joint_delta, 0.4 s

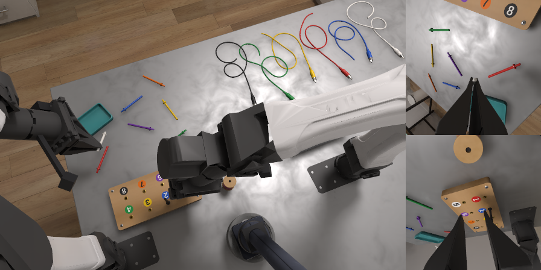R joints 78 9 105 41 92 -4, 148 62 83, 13 41 -90, -98 17 -6, 30. L joints -9 0 117 63 58 -2, 295 246 91, 8 -52 -85, -9 84 -53, 3. Camera 29 104 667, 34 -14 -93, -36 -93 1

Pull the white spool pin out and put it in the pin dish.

R506508494500497497501 L507507488460509377497
